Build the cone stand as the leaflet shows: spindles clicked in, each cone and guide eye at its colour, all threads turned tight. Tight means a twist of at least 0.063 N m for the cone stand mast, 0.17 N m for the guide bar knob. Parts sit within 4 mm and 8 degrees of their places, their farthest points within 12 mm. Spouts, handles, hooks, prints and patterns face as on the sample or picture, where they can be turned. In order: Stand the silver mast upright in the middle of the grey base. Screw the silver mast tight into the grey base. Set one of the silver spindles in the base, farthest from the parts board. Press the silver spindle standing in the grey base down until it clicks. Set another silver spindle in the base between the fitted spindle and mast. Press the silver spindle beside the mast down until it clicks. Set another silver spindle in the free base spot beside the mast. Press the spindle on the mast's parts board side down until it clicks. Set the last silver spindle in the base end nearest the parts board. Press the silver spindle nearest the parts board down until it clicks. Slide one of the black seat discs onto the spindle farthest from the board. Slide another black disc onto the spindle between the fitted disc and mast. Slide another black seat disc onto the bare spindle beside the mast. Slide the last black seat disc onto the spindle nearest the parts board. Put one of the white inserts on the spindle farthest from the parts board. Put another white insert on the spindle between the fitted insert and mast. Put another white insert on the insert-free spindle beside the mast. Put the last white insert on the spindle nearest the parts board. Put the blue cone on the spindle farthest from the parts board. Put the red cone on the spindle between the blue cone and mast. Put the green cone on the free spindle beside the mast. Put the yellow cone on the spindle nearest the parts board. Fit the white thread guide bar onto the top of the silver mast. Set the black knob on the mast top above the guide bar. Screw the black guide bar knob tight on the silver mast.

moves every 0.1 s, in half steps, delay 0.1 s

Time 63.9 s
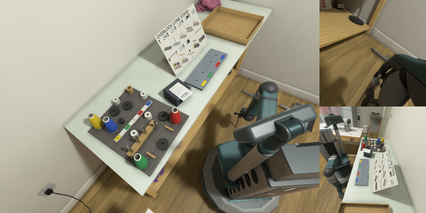C557 R640853445483598511554500584005t518532607i518559608m506544565e635715409

R503474497
R503484499500500500500
hold
hold
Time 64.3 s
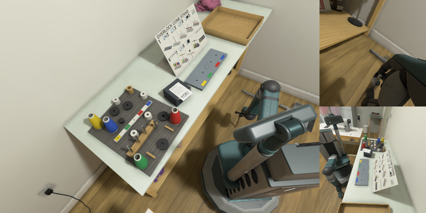C557 R640849444483598511554500584005t518532607i518559608m506545564e635710407

hold
R500498500
R500492500e500492500
R500486500e500486500
